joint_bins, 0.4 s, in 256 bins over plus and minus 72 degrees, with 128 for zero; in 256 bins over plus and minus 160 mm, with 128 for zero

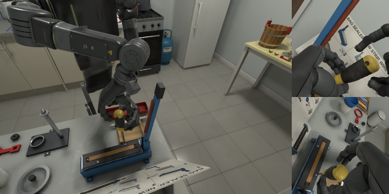R joints 95 3 -106 50 95 -106 160, 547 -87 277, 7 16 -99, -40 -90 -17, 52, tips 15 13 124, 24 81 125, 6 80 125, -10 41 66, -21 39 60. L joints 17 -1 -42 88 136 37 -35, 547 -81 211, 63 -76 -16, -75 -65 12, 20, tips 12 -25 125, 23 -59 124, 6 -61 124, -10 -43 56, -22 -41 51. Torso joints 392. Base. Camera 877 -176 659, -63 38 -68, 52 85 -1

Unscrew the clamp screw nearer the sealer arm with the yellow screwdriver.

127 128 128 128 128 129 129 138 128 128 128 128 128 128 128 128 128 128 128 128 128 128 128 127 128 128 127 127 127 130 13 128 128 128 128 128 128 128 128 128 128 128 128 128 128 128 128 128 128 128
